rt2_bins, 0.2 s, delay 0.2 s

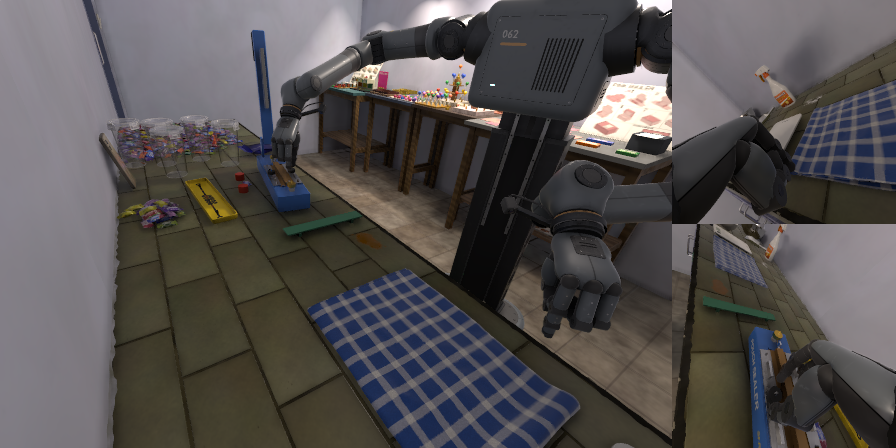R 478 -483 81, 1 1 -100, 87 49 1, 16, tips 17 23 124, 26 69 125, 6 44 74, -13 40 66. L 599 253 71, 30 15 -94, -85 -40 -34, 0, tips 24 -44 81, 24 -47 124, 6 -44 75, -13 -41 67. Base. Camera 1031 228 395, -64 -59 -50, -69 72 4

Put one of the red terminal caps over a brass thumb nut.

0 128 128 125 128 130 130 237 128 135 128 127 121 128 128 128 128 128 128 128 128 128 128 128 128 128 255 128 128 128 128 128 128 128 128 128 128 128 128 128 128 128
